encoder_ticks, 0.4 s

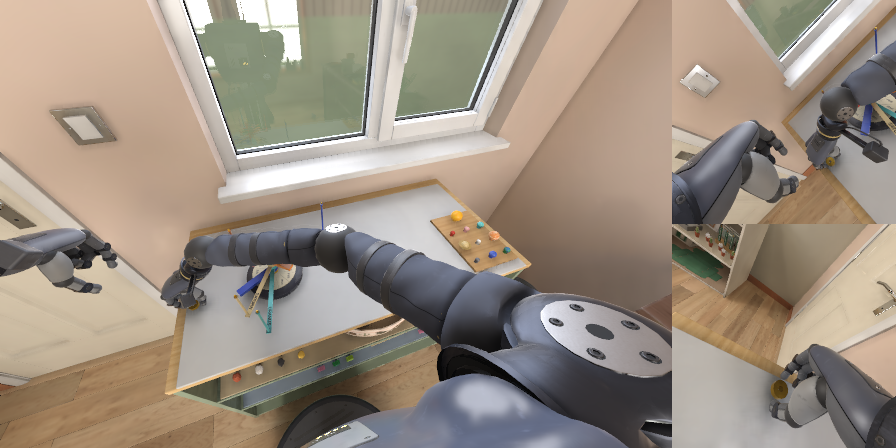R joints 65 -8 -86 52 76 -45 -18, 541 206 24, 1 0 -100, 27 96 0, 21, tips 15 22 124, 15 71 125, 6 43 74, -10 40 66, -21 39 60. L joints 53 60 -34 122 67 -84 28, 501 252 270, 2 -1 -100, -94 33 -2, 20, tips 15 -22 125, 15 -72 126, 6 -43 74, -10 -40 66, -21 -39 60. Torso joints 711. Base. Head -26 46. Camera 123 -35 623, 63 -30 -72, -43 -90 0
2788,1954,1071,2639,2918,1536,1840,21,15,22,124,15,71,125,6,43,74,-10,40,66,-21,39,60,2647,2736,1660,3435,2807,1089,2370,20,15,-22,125,15,-72,126,6,-43,74,-10,-40,66,-21,-39,60,711,0,0,2048,1756,2570

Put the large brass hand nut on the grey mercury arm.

2794,1954,1056,2637,2931,1545,1841,3,15,26,124,15,67,125,6,44,74,-10,40,65,-21,39,60,2646,2736,1660,3434,2806,1091,2369,20,15,-22,125,15,-72,126,6,-43,74,-10,-40,65,-21,-39,60,711,0,0,2048,1754,2570
